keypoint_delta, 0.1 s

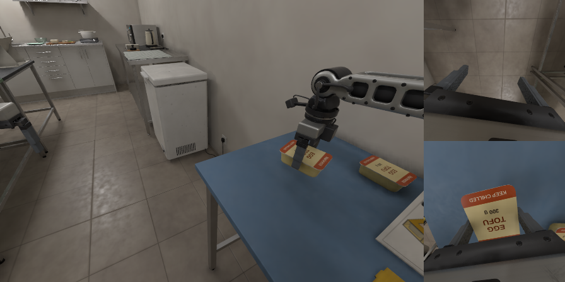R 263 318 400, 0 100 0, 73 0 68, 88. L -525 280 376, 0 100 0, -97 0 -24, 110. Base. Camera 416, 0 55 83, 100 0 0

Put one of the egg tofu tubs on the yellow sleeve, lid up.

R477494477523499492473501508 L500500500 B500500500
